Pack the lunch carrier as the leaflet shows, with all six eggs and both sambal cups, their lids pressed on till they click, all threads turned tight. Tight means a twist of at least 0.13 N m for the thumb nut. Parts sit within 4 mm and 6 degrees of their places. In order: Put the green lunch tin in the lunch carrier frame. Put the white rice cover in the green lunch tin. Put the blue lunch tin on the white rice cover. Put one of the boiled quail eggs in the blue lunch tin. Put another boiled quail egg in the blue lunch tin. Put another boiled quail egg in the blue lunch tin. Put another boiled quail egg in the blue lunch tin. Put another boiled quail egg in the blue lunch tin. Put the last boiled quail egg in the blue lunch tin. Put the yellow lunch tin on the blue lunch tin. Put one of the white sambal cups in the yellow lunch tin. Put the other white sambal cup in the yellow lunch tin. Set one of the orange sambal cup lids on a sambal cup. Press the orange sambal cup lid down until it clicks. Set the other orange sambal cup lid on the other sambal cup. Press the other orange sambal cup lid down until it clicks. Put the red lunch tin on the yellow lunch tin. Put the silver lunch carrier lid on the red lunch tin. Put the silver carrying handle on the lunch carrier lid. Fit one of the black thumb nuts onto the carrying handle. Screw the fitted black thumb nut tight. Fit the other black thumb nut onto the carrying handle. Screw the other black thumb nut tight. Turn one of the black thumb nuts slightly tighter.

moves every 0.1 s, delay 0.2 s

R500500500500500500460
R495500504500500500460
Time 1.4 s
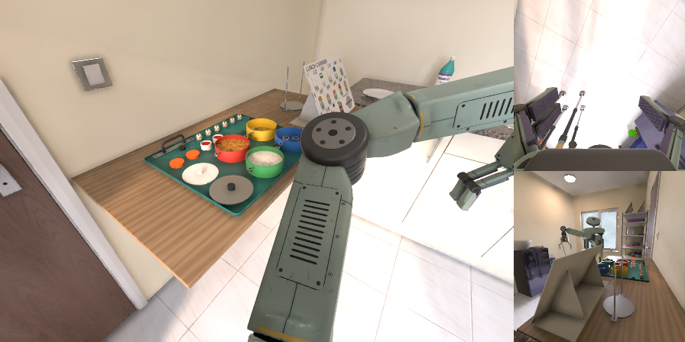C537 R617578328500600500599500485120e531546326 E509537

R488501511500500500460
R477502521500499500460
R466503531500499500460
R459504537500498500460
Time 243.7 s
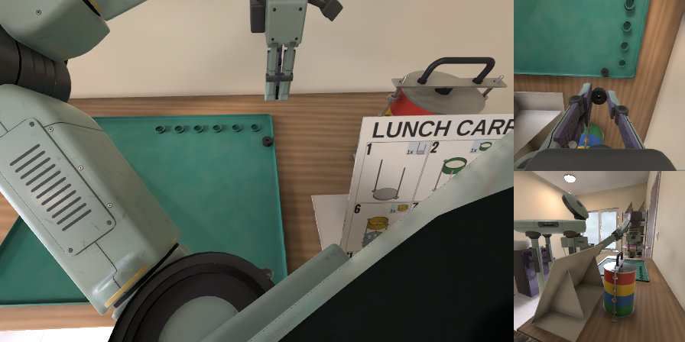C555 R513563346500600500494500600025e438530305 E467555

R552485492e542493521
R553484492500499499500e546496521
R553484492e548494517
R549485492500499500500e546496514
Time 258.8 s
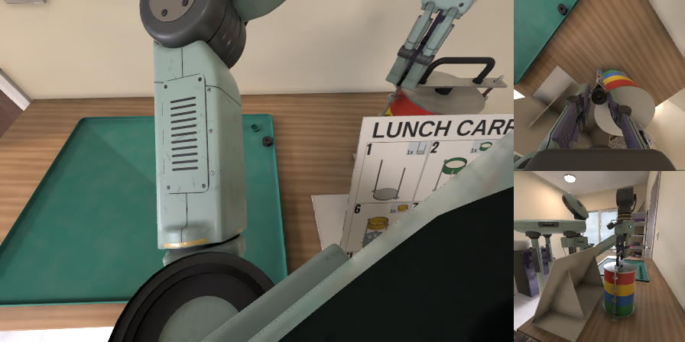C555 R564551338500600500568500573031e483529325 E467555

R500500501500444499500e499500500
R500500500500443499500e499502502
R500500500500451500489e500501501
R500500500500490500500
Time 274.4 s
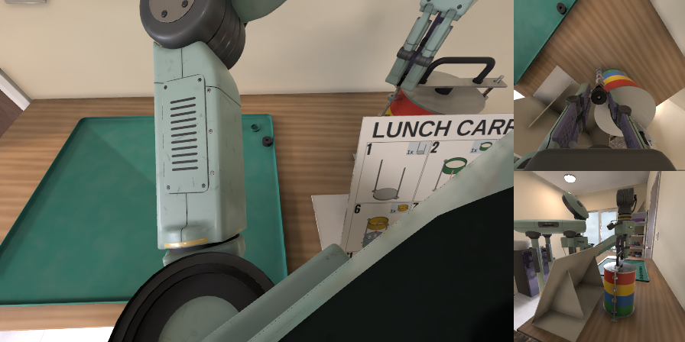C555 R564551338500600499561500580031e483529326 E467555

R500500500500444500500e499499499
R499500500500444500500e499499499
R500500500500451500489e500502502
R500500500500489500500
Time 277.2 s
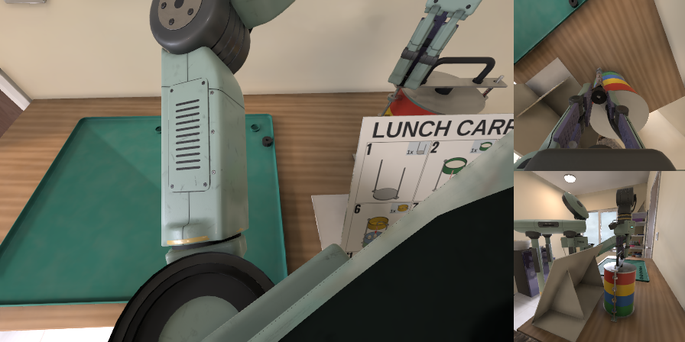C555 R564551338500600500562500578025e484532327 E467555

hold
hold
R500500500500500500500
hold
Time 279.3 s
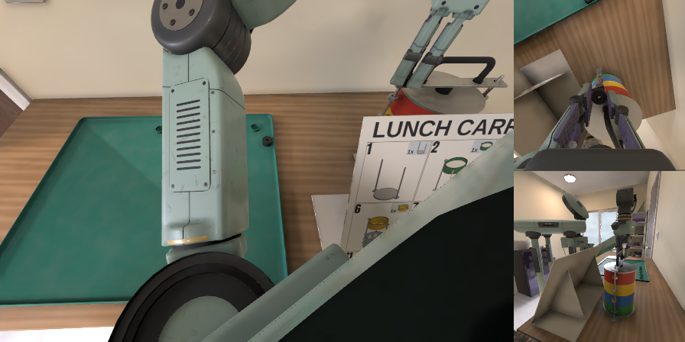C555 R564551338500600500545500590024e485532327 E467555

R500500500500512500506
R500500500500470500500
R500500500500448500500
R500500500500443500500e494486490
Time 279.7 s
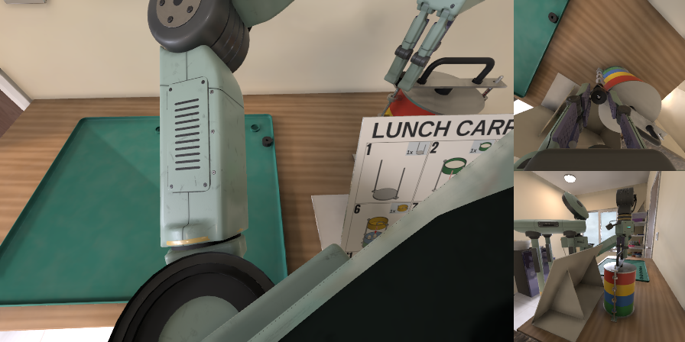C555 R564551338500600499575500566031e484531327 E467555

R500499500500444500500e496491493
R499500500500443500500e498499499
R499500500500444500500e498500500
R500500500500452500486e500503502
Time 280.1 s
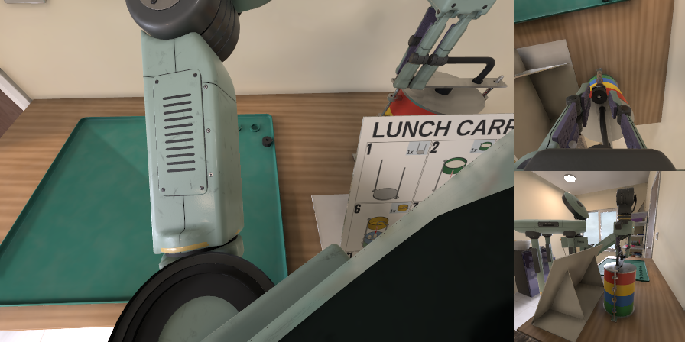C555 R564551338500600500514500599031e482525323 E467555

R500500500500490500500
R501500500500530500500
R501500500500552500500
R501500500500557500500e506515509
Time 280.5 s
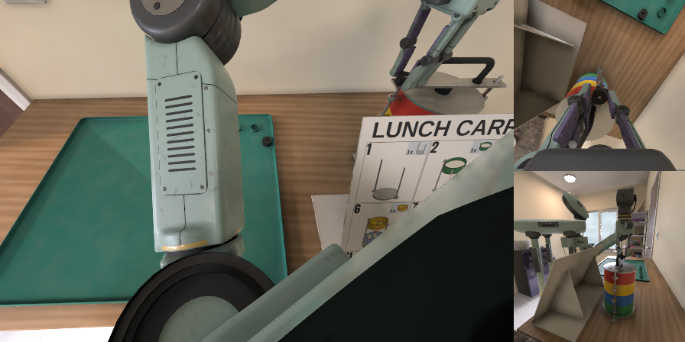C555 R564551338500600500459500591027e482527324 E467555

R501500500500557499500e503507504
R501500500500558499500e501502501
R501500500500556500500e501500500
R501500499500553500504e501499500
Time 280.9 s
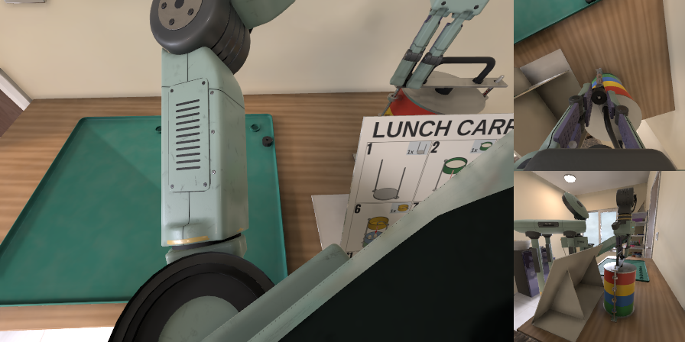C555 R564551338500600500544500590024e484532327 E467555

R501500499500534500500
hold
hold
hold
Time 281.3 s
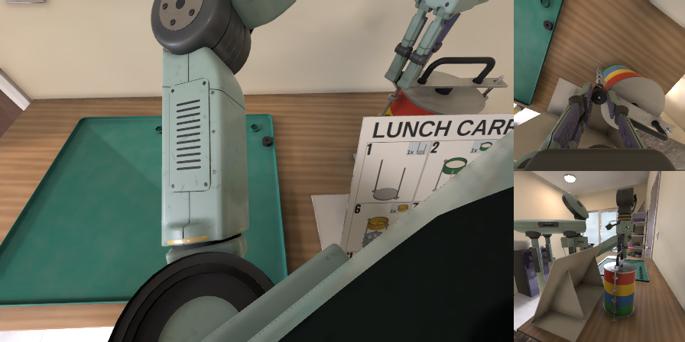C555 R564551338500600500587500550024e485532327 E467555

R501500499500500500500
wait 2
R501500499500500500510
R501500499500500500506
hold
R500500500
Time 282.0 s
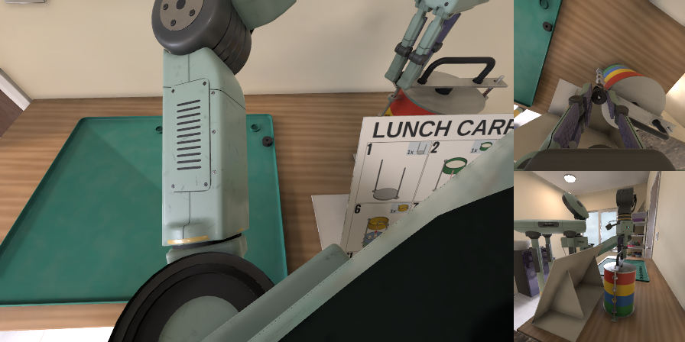C555 R564551338500600500588500548026e485532328 E467555

R499495500e499494497
R499486500e500486492
R495481500e497482489
R487482500e489484488
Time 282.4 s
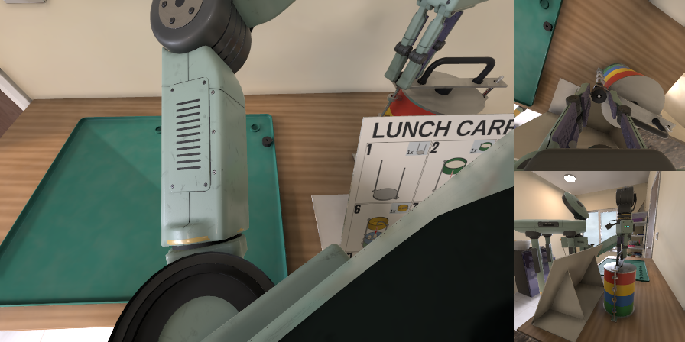C555 R564550338500600500588500548031e485531327 E467555

R476490500500499500500e478490490
R469502499
R462512499500499500507
R456519499
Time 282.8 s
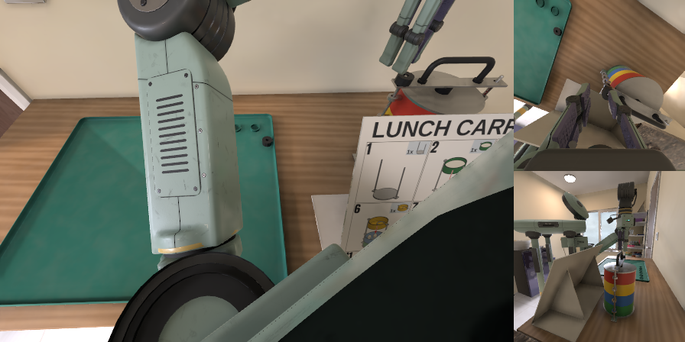C555 R557544338500600500587500549031e480525323 E467555

R452523499499498500500
R452525499
R453525498
R454525498500499501500e454514482
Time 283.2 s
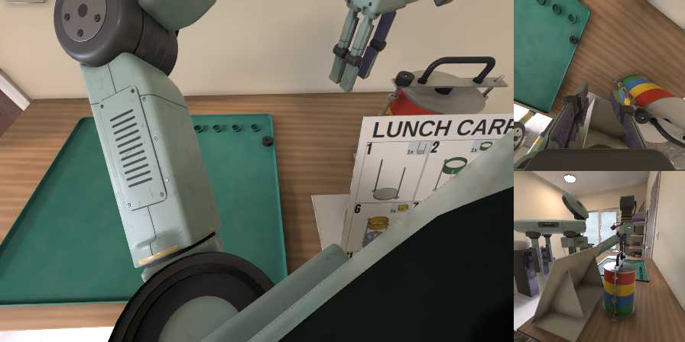C555 R541551338500600500587500550037e462531321 E467555

R453526498500498501500e453509474
R453526498e455511472
R453526499499499500500e458509467
R453526499499499500500e461509465
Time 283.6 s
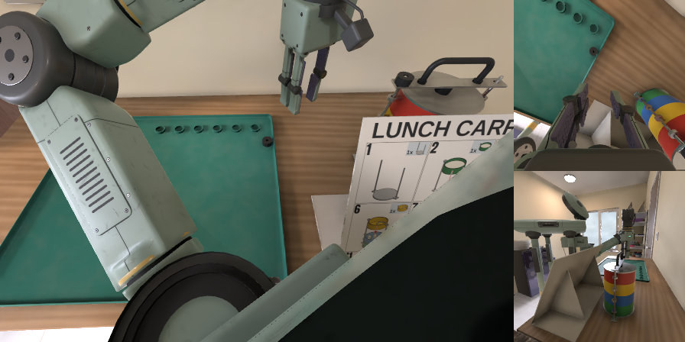C555 R518563337500600500585500552038e442538314 E467555

R453526498500498501500e464505460
R454526498e467511463
R454526499500499500500e470510461
R454526499499499500500e474507459
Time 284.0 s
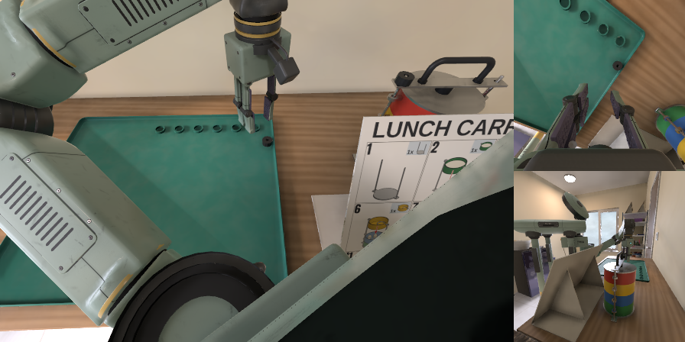C555 R499574336500600500584500554038e424542299 E467555

R456525498500498501500e478511463
R461522498e483508466
R468518499500499500500e488501469
R478512499e494499480
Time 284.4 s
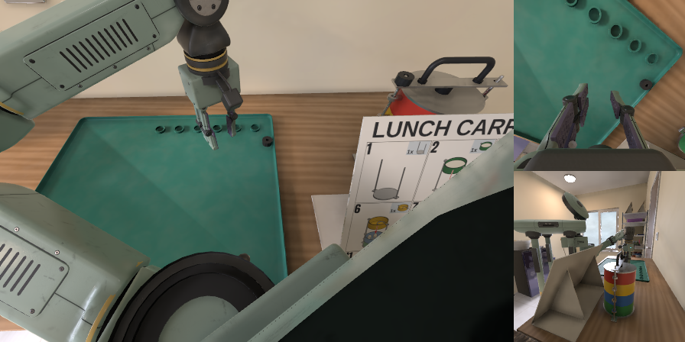C555 R482584336500600500584500555038e413547283 E467555

R488506500
R496502500
R499500500
hold
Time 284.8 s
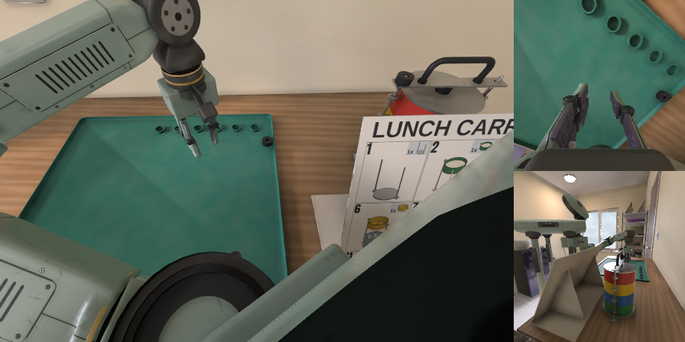C555 R472590335500600500583500556038e409548273 E467555

hold
B501501496
B503505486
B507510471
B511515456
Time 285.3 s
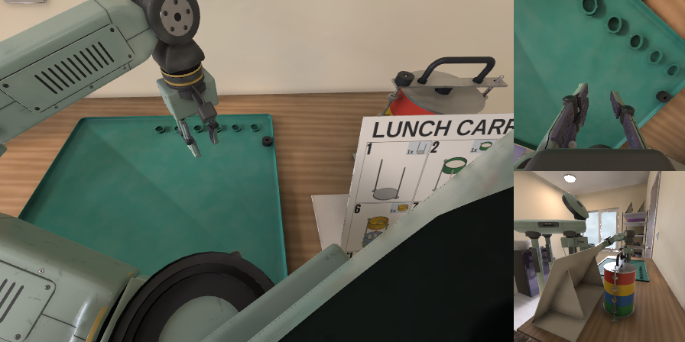C555 R471590335500600500583500556038e409548273 E467555

B515519444
B517521436
B519523430
B519523429
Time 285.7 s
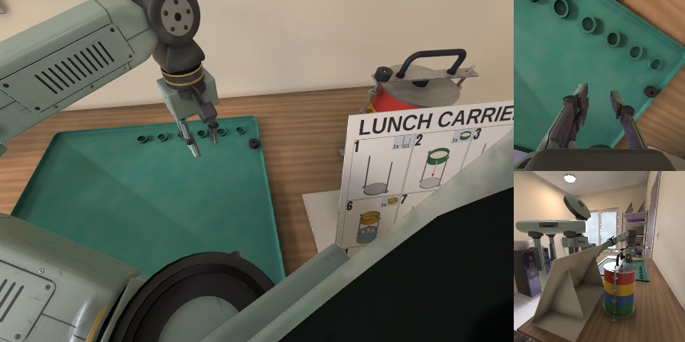C555 R471590335500600500583500556038e409548276 E467555

B517522433
B515520440
B513517449
B510513462
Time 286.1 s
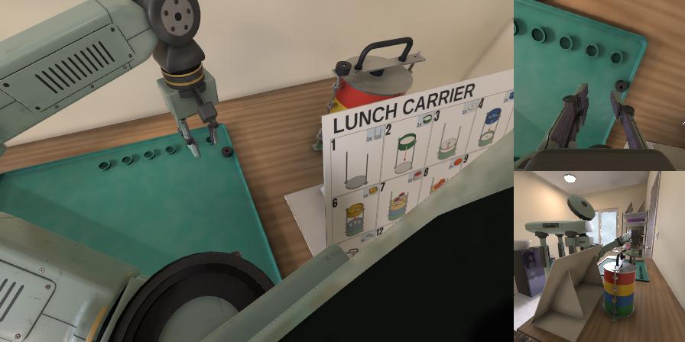C555 R472590335500600499583500556038e409548273 E467555

B506507477
hold
hold
hold
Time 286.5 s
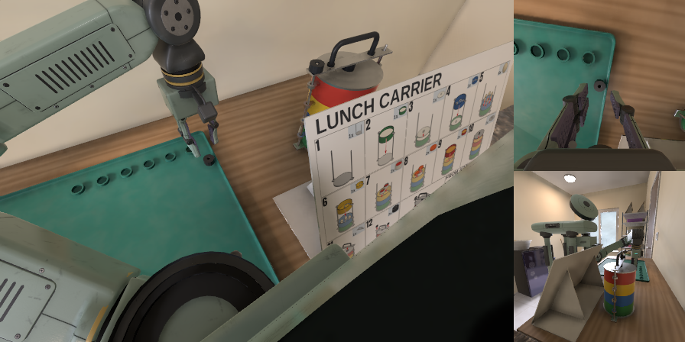C555 R472590335500600499583500556038e409548274 E467555

hold
hold
R500500500500497500495
R500500500500493500500
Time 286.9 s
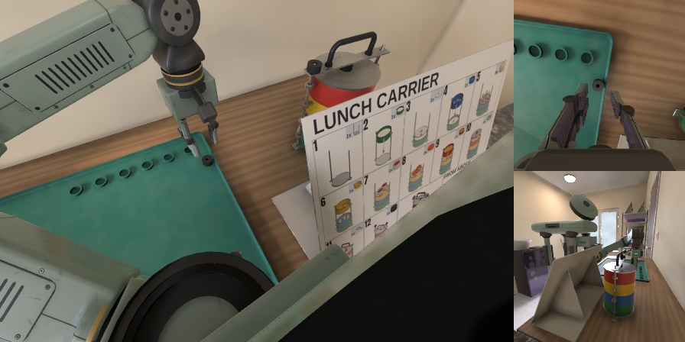C555 R471590335500600500583500556038e409548273 E467555

R499500500500488500500
R499500499500484500500
R499500499500482500500
R499500499500481500500
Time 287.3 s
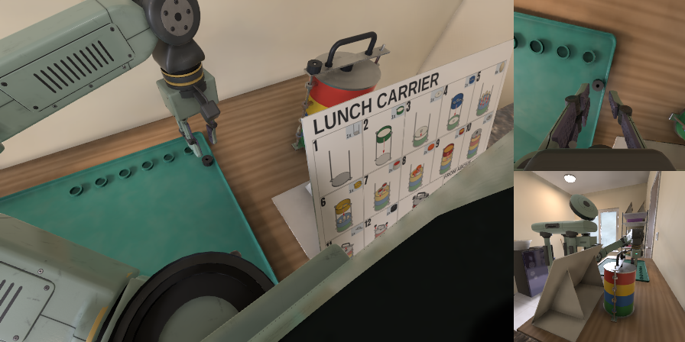C555 R471590335500600500577500564033e409546272 E467555

R499500500500481500500
R499500500500481500500
R499500499500482500500
R499500499500482500500
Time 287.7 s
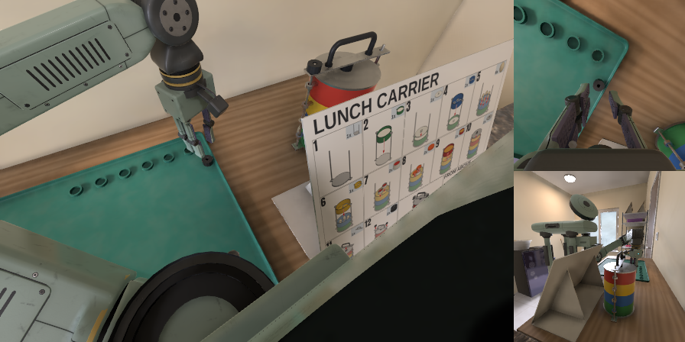C555 R471590335500600500557500582032e410543270 E467555

R498500499500482500500e501498498
R499500500500482500500e498506502
R499500500500482500500
R499500500500481500500
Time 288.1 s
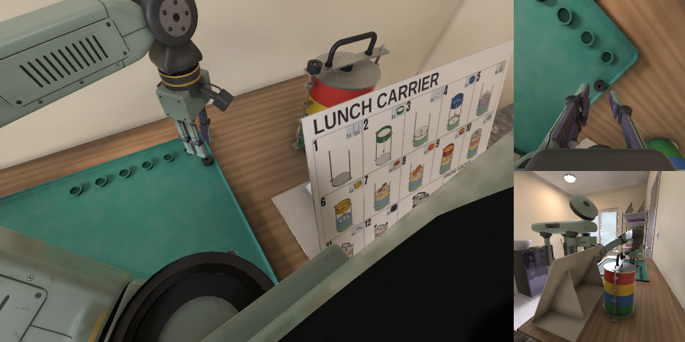C555 R470590335500600500533500594032e410540268 E467555

R499500499500482500500
R499500499500482500500e499502499
R499501499500483500500e496510503
R499501500500485500500
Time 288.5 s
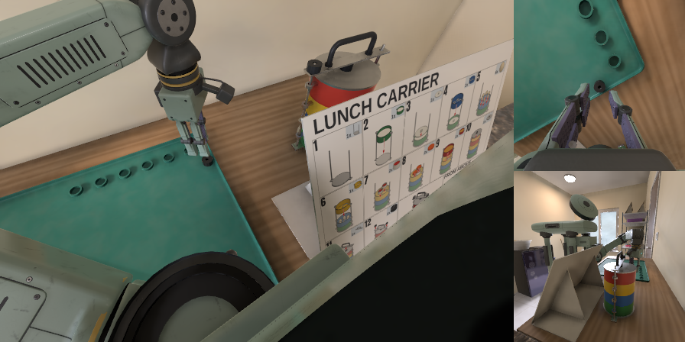C555 R470590334500600500507500600032e411539267 E467555

R499500500500490500500
R500499500500494500500
R500500500500497500500
hold
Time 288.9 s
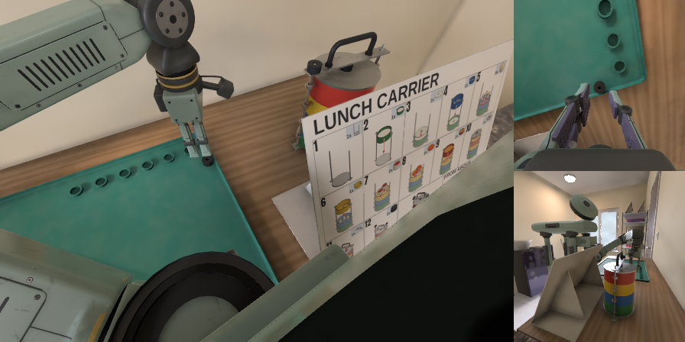C555 R470590334500600500485500599033e410541267 E467555

hold
hold
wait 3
R500508500
R500518500
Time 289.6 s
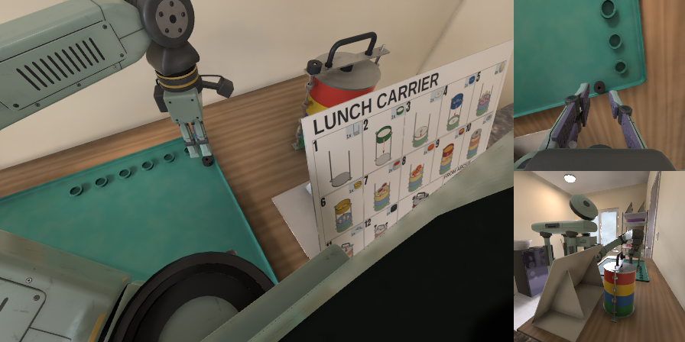C555 R470590334500600500483500598032e410540267 E467555

R500526501
R500528500
R500522500
R500513500
